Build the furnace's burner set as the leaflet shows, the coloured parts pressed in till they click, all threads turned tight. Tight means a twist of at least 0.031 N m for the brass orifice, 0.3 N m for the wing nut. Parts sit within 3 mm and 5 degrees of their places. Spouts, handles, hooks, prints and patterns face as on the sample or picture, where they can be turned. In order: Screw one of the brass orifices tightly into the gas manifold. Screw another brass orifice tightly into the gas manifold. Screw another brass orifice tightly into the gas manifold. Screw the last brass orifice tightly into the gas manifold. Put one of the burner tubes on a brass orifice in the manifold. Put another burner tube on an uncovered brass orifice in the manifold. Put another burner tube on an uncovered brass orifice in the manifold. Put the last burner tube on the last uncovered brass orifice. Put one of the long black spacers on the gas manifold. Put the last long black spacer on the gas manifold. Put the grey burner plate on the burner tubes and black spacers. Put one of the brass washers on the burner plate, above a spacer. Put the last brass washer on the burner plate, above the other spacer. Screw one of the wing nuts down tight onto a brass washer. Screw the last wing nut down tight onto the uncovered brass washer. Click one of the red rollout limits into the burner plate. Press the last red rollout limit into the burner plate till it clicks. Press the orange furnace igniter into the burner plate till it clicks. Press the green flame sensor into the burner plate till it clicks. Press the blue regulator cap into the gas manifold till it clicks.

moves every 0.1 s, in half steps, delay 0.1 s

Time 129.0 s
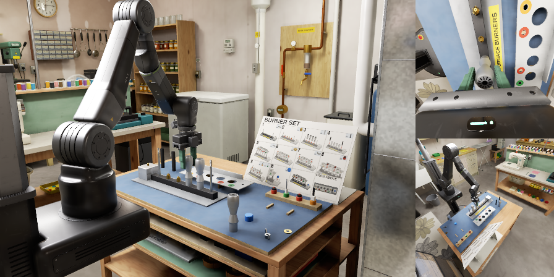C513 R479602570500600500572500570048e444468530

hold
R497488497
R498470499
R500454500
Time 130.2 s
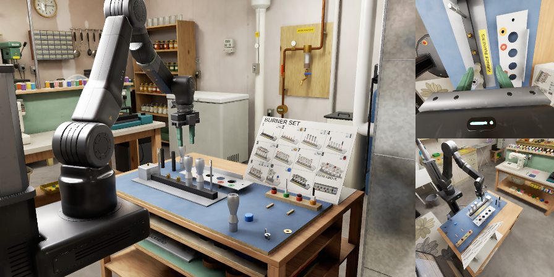C513 R475583591500600500572500569048e437467531

R483500599
R485504598
R485508598
R485512598
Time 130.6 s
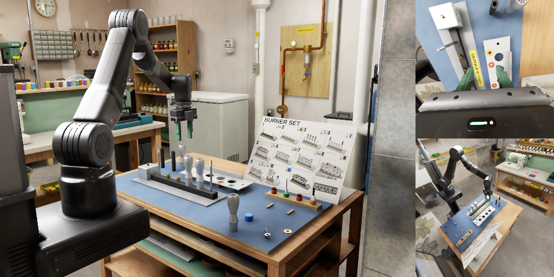C513 R472584613500600499572500569048e436478545

R485514598
R486516596
R486520593502502501500
R486524583
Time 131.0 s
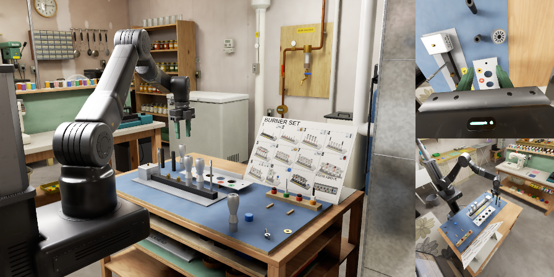C513 R468588635500600499572500569048e435494558

R491526566
R494524540
R497524516
R499516504
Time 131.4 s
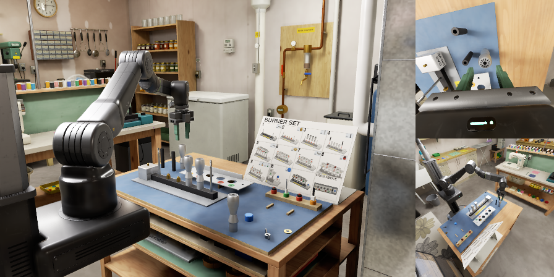C513 R466594648500600499573501568048e435506565

R500506500501500498500
hold
hold
hold
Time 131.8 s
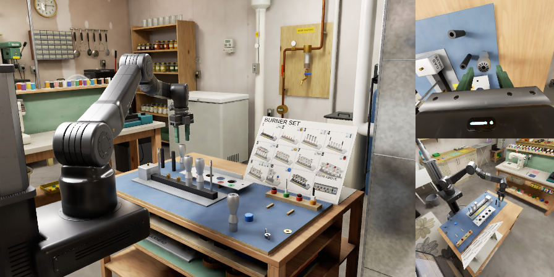C513 R466596648500600500573500569048e435507566

hold
R498510496500502500500
R495522496500504500500
R495530496
R500534497
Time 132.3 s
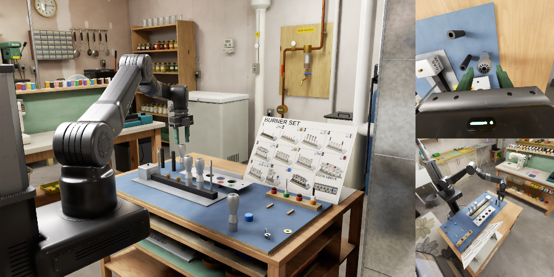C513 R466598648500600499574500567048e435508566

R501536496
R500536497
R500532497
R500524497
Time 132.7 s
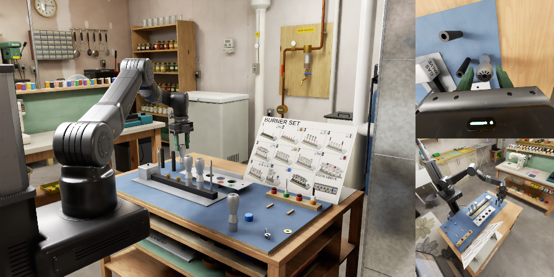C513 R466607648500600499574500567048e435512568

R501512498
hold
hold
hold
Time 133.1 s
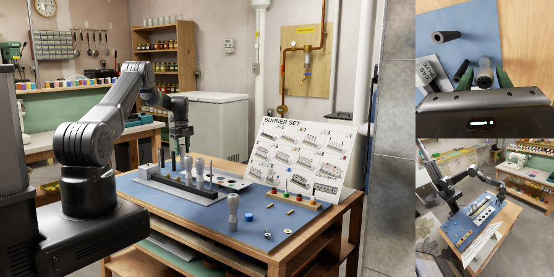C513 R466610648500600500574500567048e435514569

hold
R500498497502500501483
hold
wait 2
R500494497
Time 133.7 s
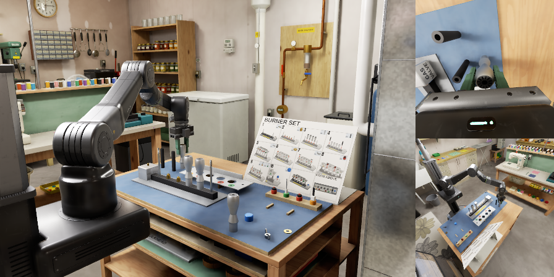C513 R466610648500600500574500567034e435513569

R500476497
R498454496500500500496
R498426490
R499406483
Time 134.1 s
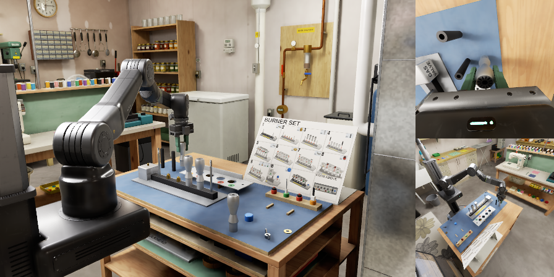C513 R466606648500600500574500567035e435511567

R496398468500502500500
R492404451500504500500
R488420431500506500500
R485440413500506500500
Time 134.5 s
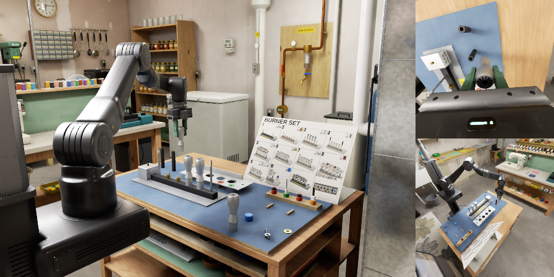C513 R465585641500600500575500566035e434495559

R483464401498506499500
R482484395497508500500
R482504392499508502500
R483520393500508500500
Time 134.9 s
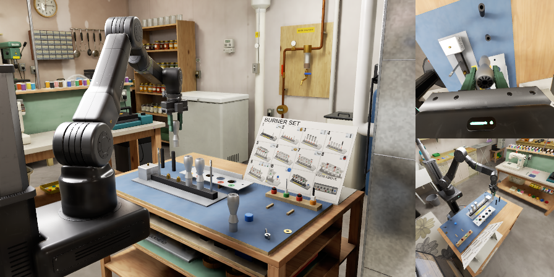C513 R461577618500600500579500561035e430473540

R484532396500506500500
R483542403500506500500
R485550416500506500500
R489552433
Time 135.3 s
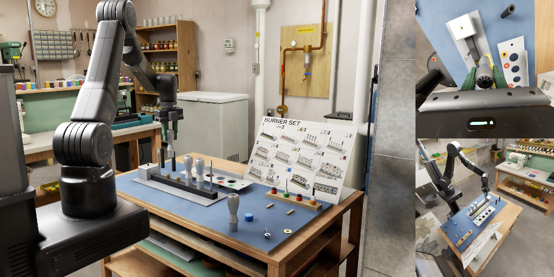C513 R458584599500600501582500558035e429467533

R494546461497502500500
R497534482
R500518494
hold
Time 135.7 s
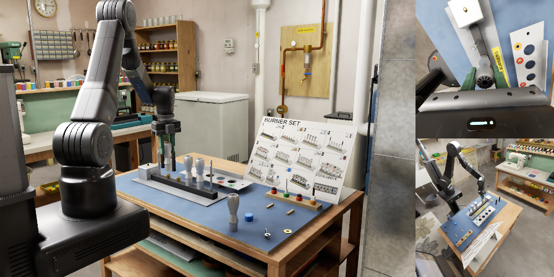C513 R456595590500600499583500556035e429467534

hold
hold
R498506499
R500516497
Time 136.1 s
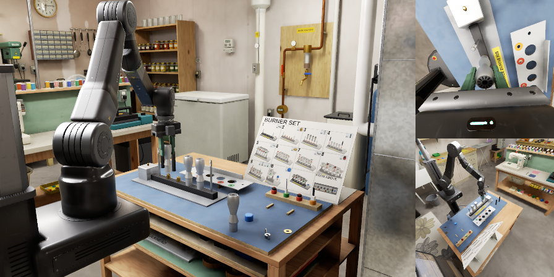C513 R456595590500600499583500556035e429467534

R501516498
R501512498
R498506499
R498502499
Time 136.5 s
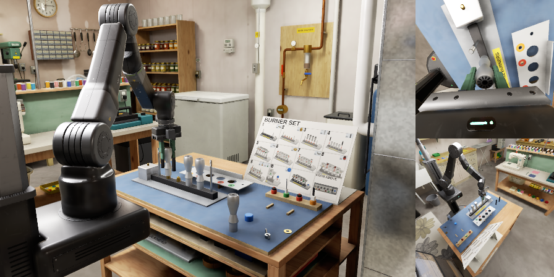C513 R456599590500600499583500556035e430469536

R497500497
R497500495
R500498494
R502498494502500501500
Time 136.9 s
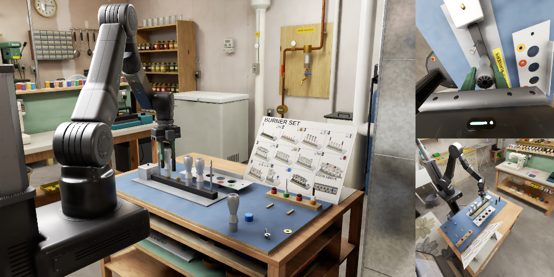C513 R456599590501600500583500556035e429469537

R504498495
R504498498
R503496503
R500498503
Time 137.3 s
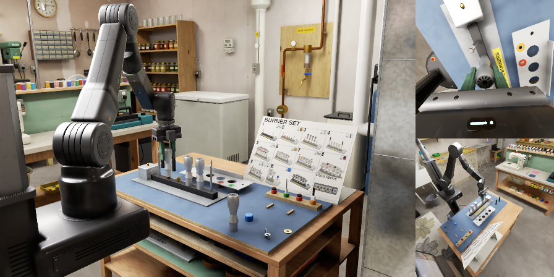C513 R456599590500600500583500556035e430469536

R498498499
R497500497
R498506496
R500510497
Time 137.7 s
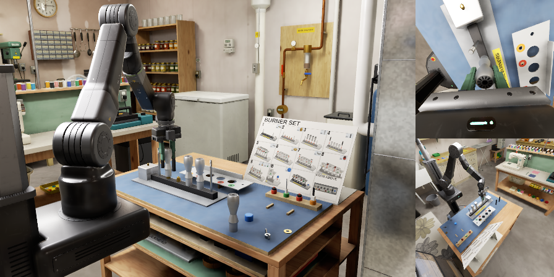C513 R456600590500600500583500556035e430470537

R500510497
R500508497
hold
hold
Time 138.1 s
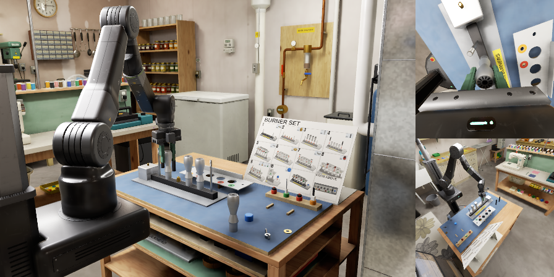C513 R456602590500600500583500556035e430471538

R500500497500500500513
hold
hold
hold
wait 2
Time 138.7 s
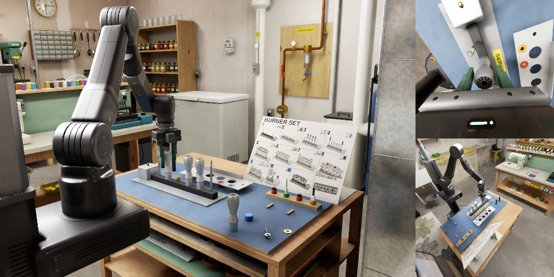C513 R456603590500600500583500556048e430471538

R500494497
R500478497
R500458497
R500446497
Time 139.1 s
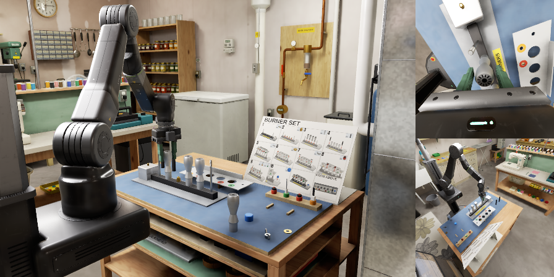C513 R456598590500600500583500556048e430469536

R502446494
R511456481
R521468463
R537478439
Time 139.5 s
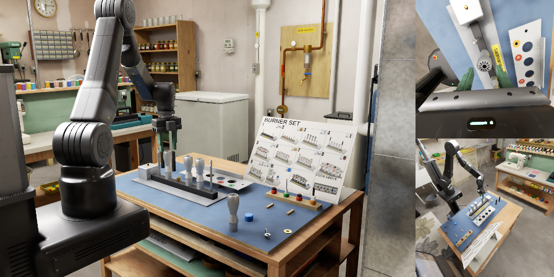C513 R458589586500600500583500556048e430463528

R548484420500502500500
R554488409
R555490408
R555494408
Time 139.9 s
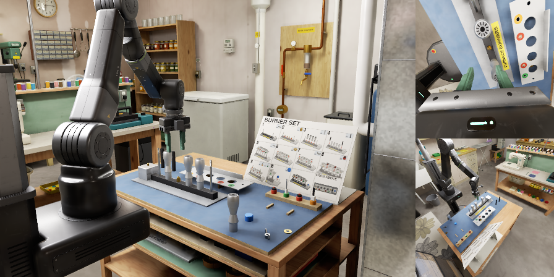C513 R470586568500600500583500556048e435458517

R555496405
R557498406
R555498408
R555500408
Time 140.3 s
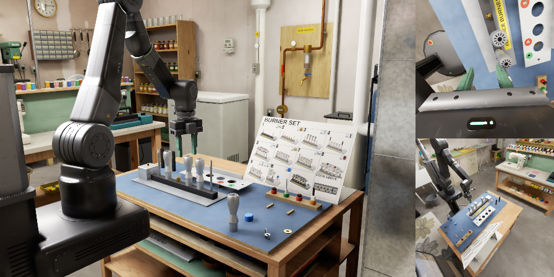C513 R482586547500600500583500556048e440455508

R555502408
R555504408
R555504408
R555506408
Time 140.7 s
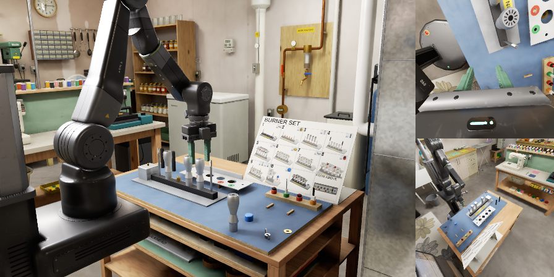C513 R494587527500600500583500556048e446454500

R557506409
R556508411498502499500
R556510411
R556512411
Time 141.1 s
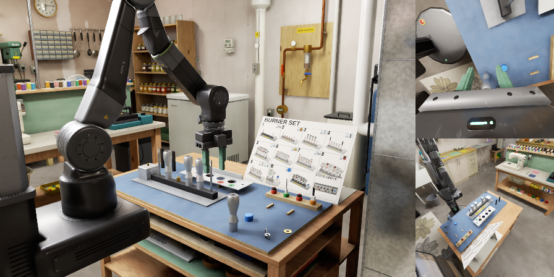C513 R505588510500600500584500555048e452454495

R553514414
R544516427
R534520445
R520522470
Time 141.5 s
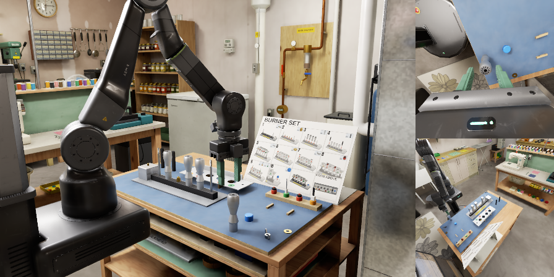C513 R517592492500600500584500555048e464458488

R506522490
R498512499
hold
hold
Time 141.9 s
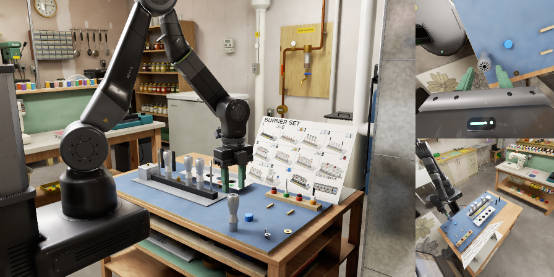C513 R518595490500600500584500555048e467459488

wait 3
R497500500
hold
hold
R499498502
hold
R497500500
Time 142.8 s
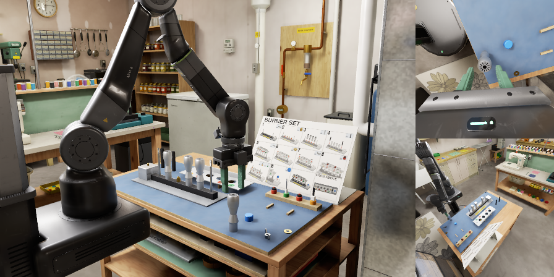C513 R517595490500600500584500555048e467459489

R497512500
R497524500500498500500
R497532500
R497536500
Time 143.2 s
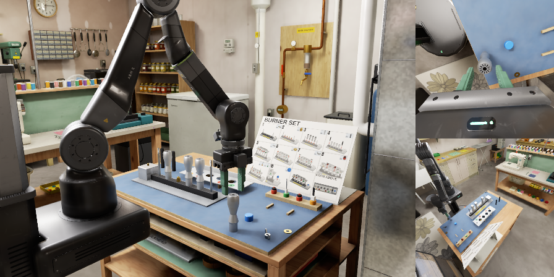C513 R517599491500600500583500555048e470461490

R499538502
R497536500
R498530499
R498524499
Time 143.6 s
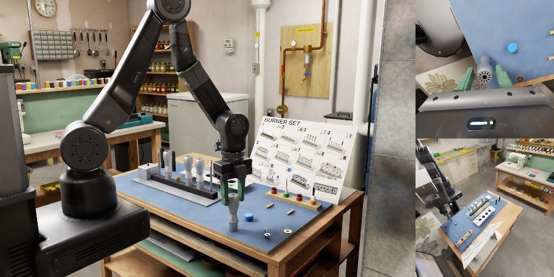C513 R517606491500600500583500556048e475465492

R497514500
hold
hold
R498498499
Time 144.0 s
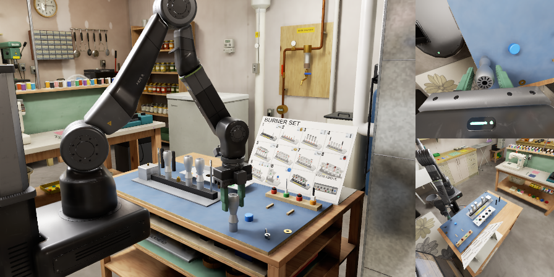C513 R517610491500600500583500556048e478467493

hold
hold
R497498500500500500483
hold
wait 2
